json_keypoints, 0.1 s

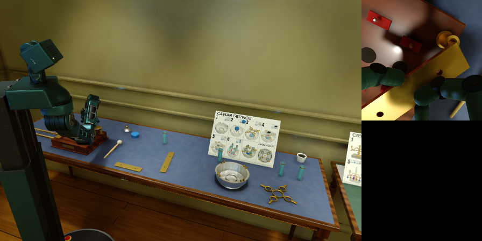R 121 519 123, 8 7 -99, 83 -56 3, 22, tips 0 -31 137, 0 0 125, -24 14 137. Base. Camera 408 -1104 956, 18 88 -44, 98 -19 3
{"arm": {"points": [110.9, 511.3, 242.8, 102.9, 530.8, 122.8, 138.1, 507.3, 124.1], "thumb": [0.0, -31.1, 137.4], "index": [-0.1, 0.0, 125.1], "middle": [-23.6, 13.6, 137.4]}, "base": [0.0, 0.0, 0.000]}

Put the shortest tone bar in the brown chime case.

{"arm": {"points": [61.4, 534.4, 244.2, 57.5, 553.2, 124.9, 83.1, 543.1, 125.7], "thumb": [0.0, -14.4, 127.0], "index": [-0.1, 0.0, 126.1], "middle": [-0.8, -0.2, 119.5]}}
